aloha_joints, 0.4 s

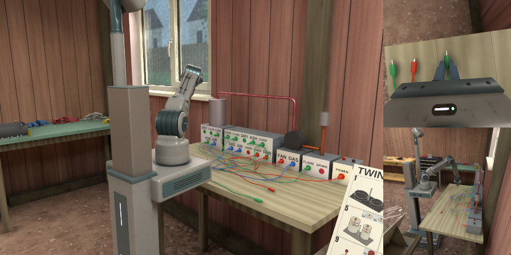R joints -25 55 24 100 8 5 -52, 461 462 15, 9 49 -87, 99 -17 0, 12. Torso joints 569. Base. Camera -765 -890 522, 71 67 -19, 68 -73 -2
[-0.439, 0.966, 0.418, 1.746, 0.135, 0.089, -0.912, 0.11, 0.569, 0.000, 0.000, 0.000]

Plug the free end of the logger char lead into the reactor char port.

[-0.447, 0.888, 0.388, 1.790, 0.176, 0.086, -0.854, 0.07, 0.569, 0.000, 0.000, 0.000]
